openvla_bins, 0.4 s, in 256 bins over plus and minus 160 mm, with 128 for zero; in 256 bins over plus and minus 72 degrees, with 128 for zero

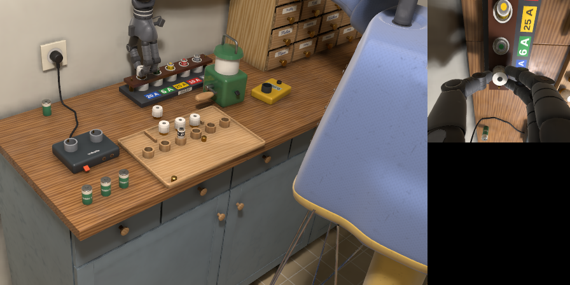R -236 -246 1820, -10 82 57, 65 49 -59, 22, tips 0 -23 176, 15 21 177, -15 22 178. Camera 1817, 9 -82 -57

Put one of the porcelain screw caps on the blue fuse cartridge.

129 129 128 121 189 171 12 128 128 128 128 128 128 128 128 128
